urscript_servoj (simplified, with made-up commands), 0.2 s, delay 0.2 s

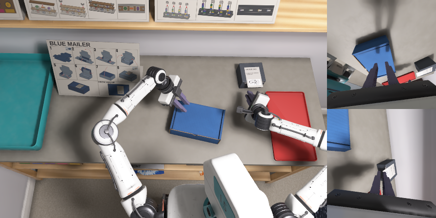R joints 121 43 -125 116 53 -58 15, 599 -204 926, 75 -2 -66, 63 -29 72, 8. L joints 112 33 -113 75 140 -74 101, 523 98 936, -12 -50 -86, 94 -34 7, 27. Torso joints 257. Base. Camera 8 183 2127, 39 1 -92, 4 -100 1
right: servoj([2.1184, 0.7549, -2.1844, 2.0198, 0.9204, -1.0077, 0.2622])
right: rq_move(239)
left: servoj([1.9558, 0.5728, -1.9707, 1.3043, 2.4441, -1.2848, 1.7568])
left: rq_move(201)
set_torso([0.257])
set_base([0.000, 0.000, 0.0000])

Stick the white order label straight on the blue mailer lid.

right: servoj([1.9398, 0.9836, -2.1578, 1.9761, 0.4988, -0.7692, -0.0536])
right: rq_move(144)
left: servoj([1.9689, 0.5907, -1.9898, 1.3113, 2.4709, -1.2715, 1.8812])
set_base([0.000, 0.000, 0.0002])
